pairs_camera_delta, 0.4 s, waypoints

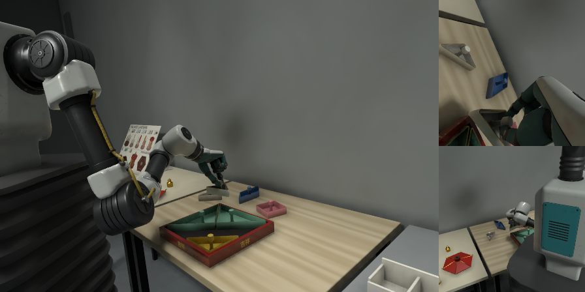R 1 119 992, 48 87 13, 40 -35 85, 4, tips 15 31 124, 16 57 126, 7 45 63, -10 43 56, -22 42 51. Base. Camera 408, -9 -98 -17

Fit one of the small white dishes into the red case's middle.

position x=-44 y=+35 z=-156 rotation rx=+0.2 ry=+10.0 rz=+2.2 grip=-4 thumb thumb_x=+1 thumb_y=+13 thumb_z=-4 index index_x=+2 index_y=-12 index_z=-5 middle middle_x=+0 middle_y=+0 middle_z=+0 ring ring_x=+0 ring_y=+0 ring_z=+0 little little_x=+0 little_y=+0 little_z=+0
